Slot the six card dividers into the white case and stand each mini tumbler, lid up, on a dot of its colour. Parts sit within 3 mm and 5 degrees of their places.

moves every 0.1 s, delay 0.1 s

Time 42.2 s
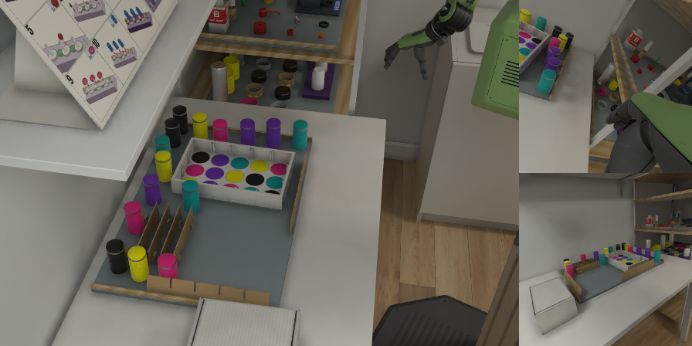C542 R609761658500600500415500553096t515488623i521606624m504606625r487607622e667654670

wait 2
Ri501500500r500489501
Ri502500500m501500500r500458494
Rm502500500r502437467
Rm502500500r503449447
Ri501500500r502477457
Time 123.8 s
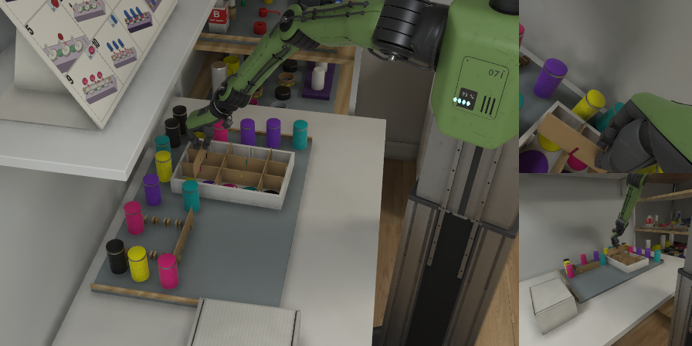C542 R462793611503600509403500524000t515539625i521553625m504554625r490540566e527688587

R500504497
R500502499499500500500
R500502501497500500500
R500503502497500501500
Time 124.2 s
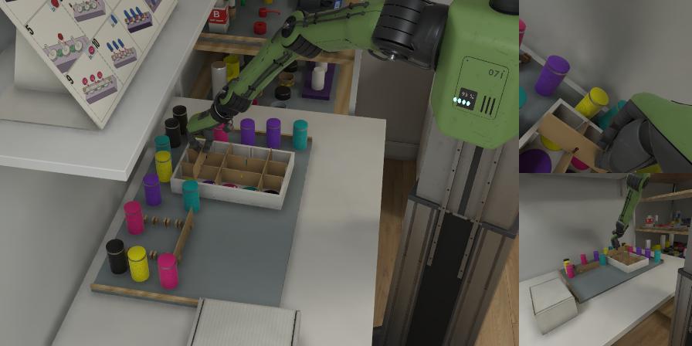C542 R462795611502600508403500524000t515539625i521553625m504554625r490540566e528692585

R501503502498500501500
R501502501
hold
hold
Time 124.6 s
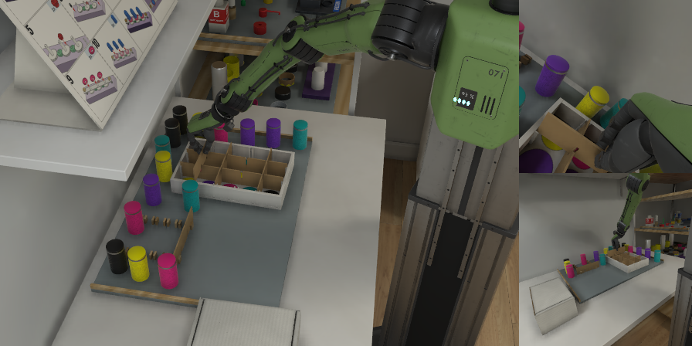C542 R462797611501600506403500524000t515539625i521553625m504554625r490540566e529694584

hold
R500501500
R500504500499499501500
R500508500
R500512500500500502500
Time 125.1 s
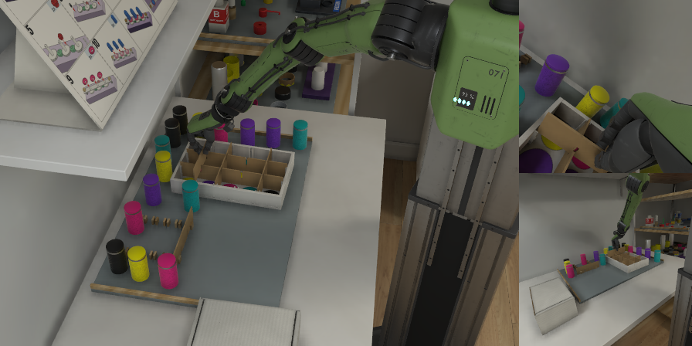C542 R462797611501600505403499524000t515539625i521553625m504554625r490540566e529695583

R500515499501501502500
R500515499501502503500
R500513499502504502500
R500510498503506501500
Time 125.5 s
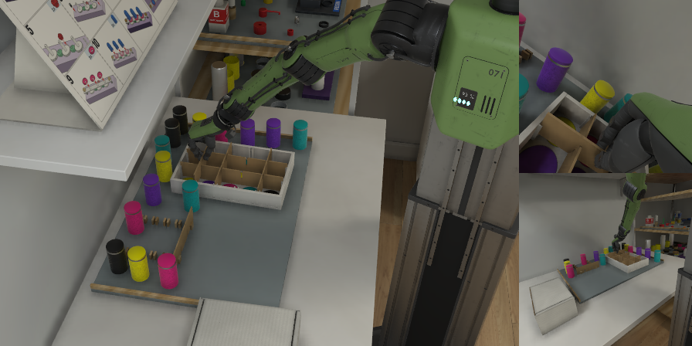C542 R462804611497600506403496525000t515539625i521553625m504554625r490540566e528706573

R500505499
R500502499501502500500
hold
R500500500
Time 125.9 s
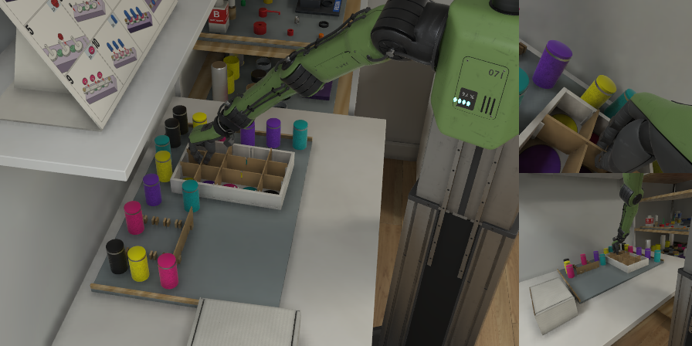C542 R462806611497600509405494530000t515539625i521553625m504554625r490540566e528707571

Rt500502499i500499499m500500501
Rt500501500i500499500m500500501
R500499500t500499500i500501500m500501500
Rt500498500i500502500m500502499
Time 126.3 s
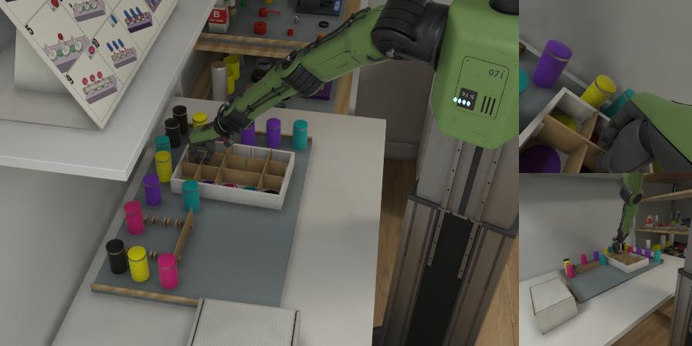C542 R462806611497600509405494530001t515539625i521553625m504555626r490540566e528707572

Rt500497500i500503500m500503499
R500499500t500496500i499504500m499504500
R500498500t500495500i501505500m501503500
R500493501500500499500i502504500
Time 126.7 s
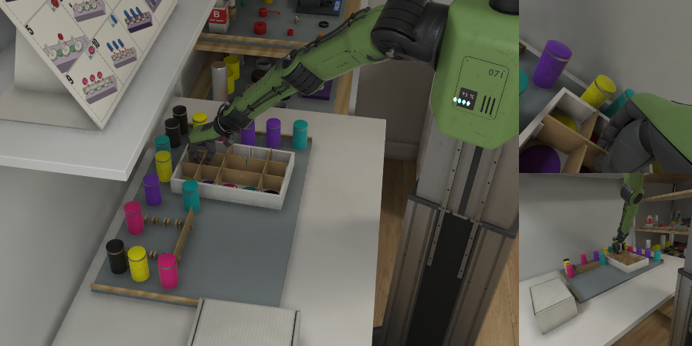C542 R462805611497600509405495530008t514535625i521557625m504559625r490540566e528706573

R500488501t501498500m502501500
R499480500501500498500m501501500
R499475498502500498500m501501500
R497475491503499498500
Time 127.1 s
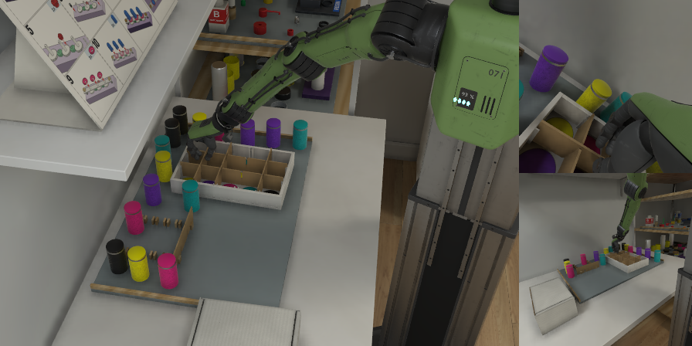C542 R461799611499600510405496530013t515532625i523560625m506560625r490540566e529695583

R495480481503498499500
R492487465504497500500
R491494452505495501500i501500500
R491498444505495502500
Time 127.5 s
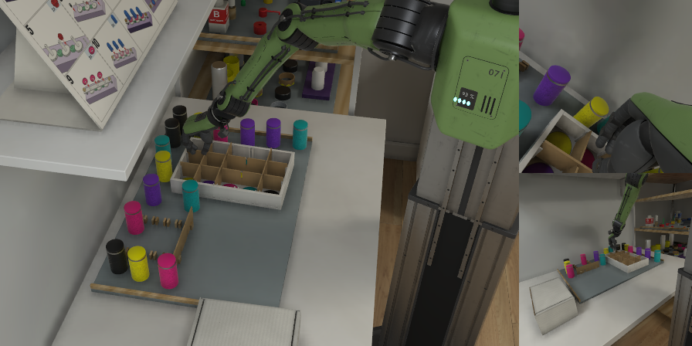C542 R459792601499599515404495527013t515532625i523560625m506561625r490540566e524685586

R491500442505495503500
R492502441505496503500
R493503441504498502500
R494505440504499501500
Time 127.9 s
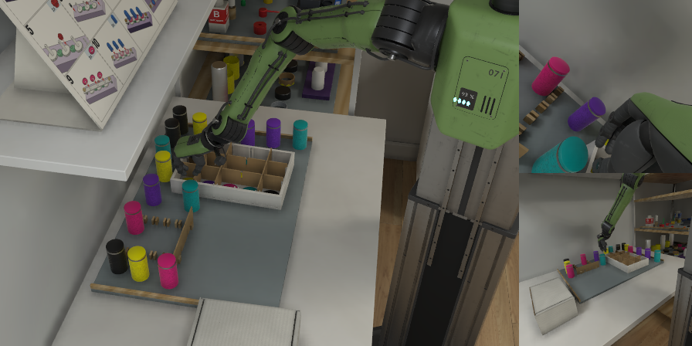C542 R455792577495597523403490520013t515532625i524560625m506561625r490540566e523691582

R495506441504499499500
R497509442502500497500
R498512446501500496500
R500516457500500495500
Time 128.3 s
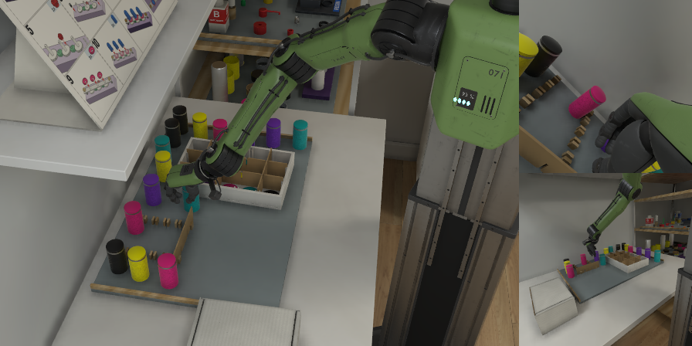C542 R453795553497596527402491519013t515532625i524560625m506561625r490540566e525706569

R500518472499499495500
R501513487
hold
hold
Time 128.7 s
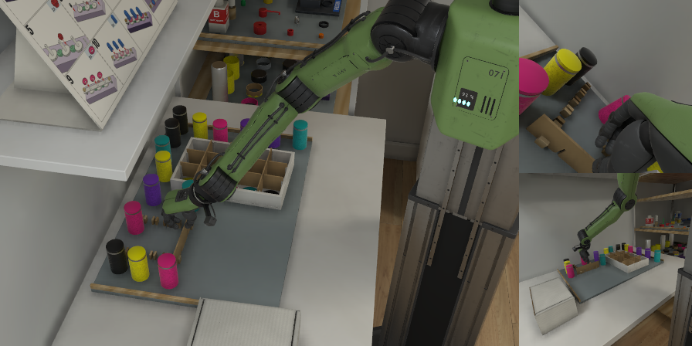C542 R453801542502596526402497519013t515532625i524560625m506561625r490540566e525712562

R500500500500500500500
hold
hold
R500507501499500499500
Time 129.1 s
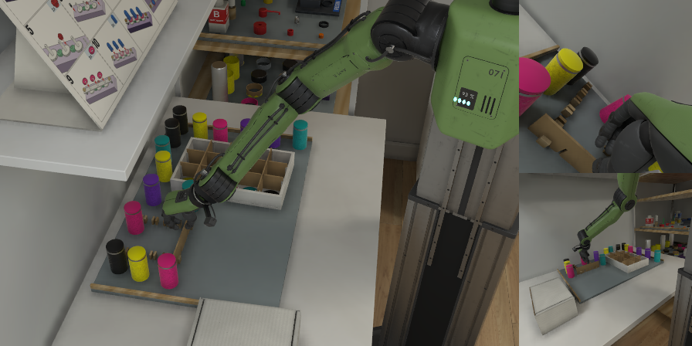C542 R453801542502596526402497519013t515532625i524560625m506561625r490540566e525713562

R500515501499500498500
R500518501499500498500
R499515500498500498500
R500509500499500499500
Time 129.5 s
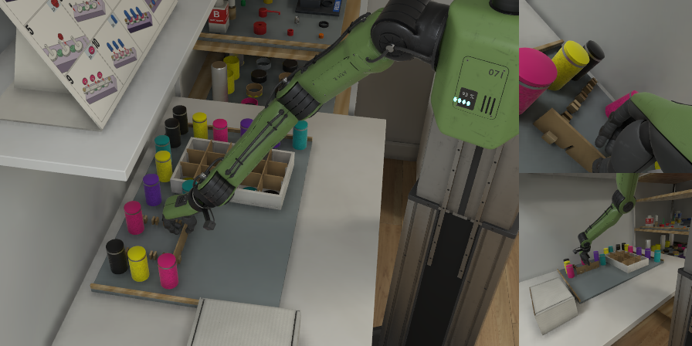C542 R453806543504597525402499519013t515532625i524560625m506561625r490540566e526715558

R500502500
hold
hold
hold
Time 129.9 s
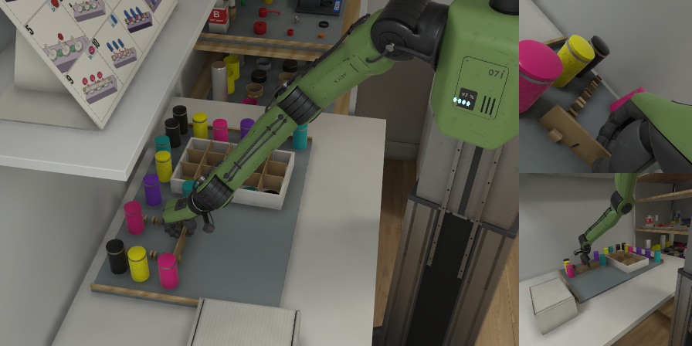C542 R453809543505597524402500519013t515532625i524560625m506561625r490540566e526716556

Rt500507499i498497500m499497500
hold
Rt500507499m499497500
Rt500504500i499497500m499497500
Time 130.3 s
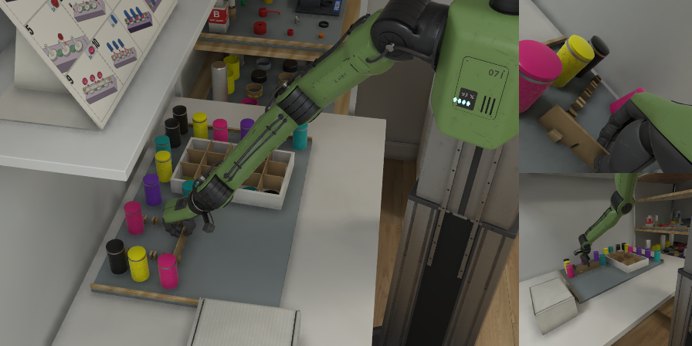C542 R453809543505597524402500519004t515539624i522558625m505558625r490540566e526716556

Ri499497500m499497500
Rm499497500
Rt500503499i499496499m499497500
Rt500504498i499495498m499496499
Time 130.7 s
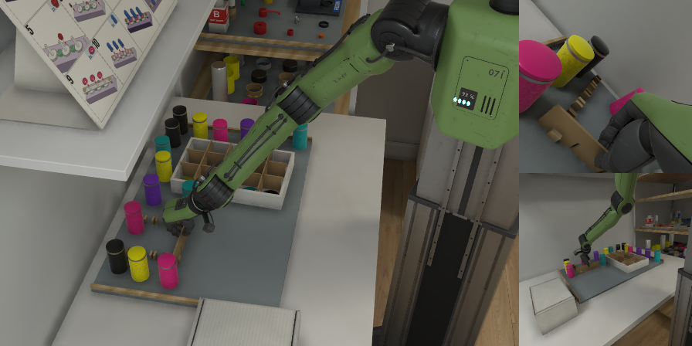C542 R453809543505597524402500519001t515539624i521556625m504556626r490540566e526716556

Rt501505498i499494498
Rt501507498i499494498m500496499
Rt501509497i500494498m501497499
Rt501511497i500494498
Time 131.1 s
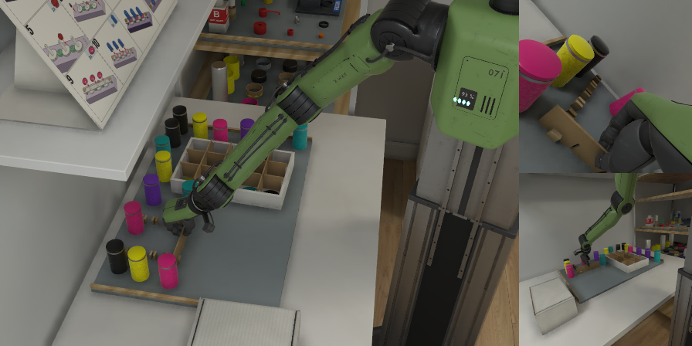C542 R453809543505597524402500519000t515539624i520553625m503554626r490540566e526716556

R500498500m501499499
R500490500501500501500
R500480500502500503500
R500467500502500505500
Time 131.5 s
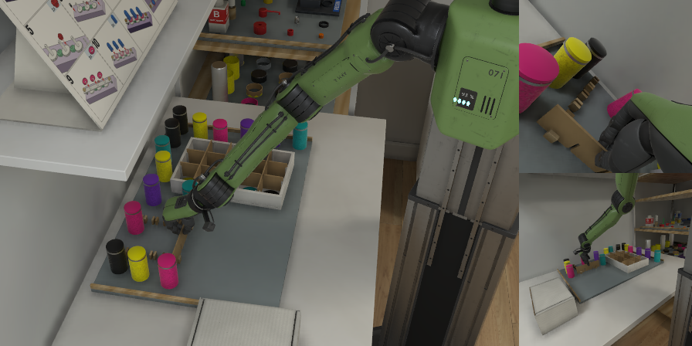C542 R453804543503597526402498519000t515541624i521554625m504555626r490540566e526714560

R500459500503499506500
R501455496504496506500
R503458491503492505500
R507470486501488502500
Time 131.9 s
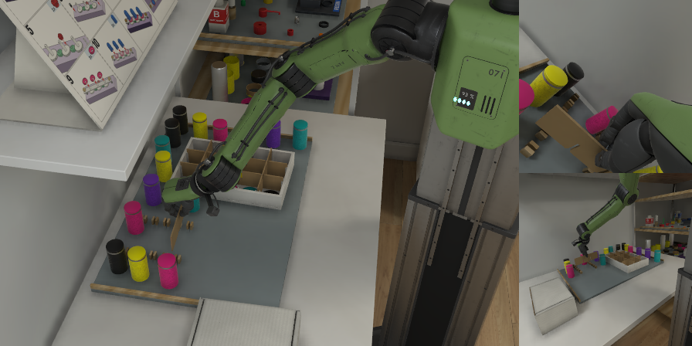C542 R453788542495595529402490514000t515541624i521554625m504555626r490540566e523706569

R510483483499485500500
R511494482498483498500
R512500482497483497500
R513503482497483496500
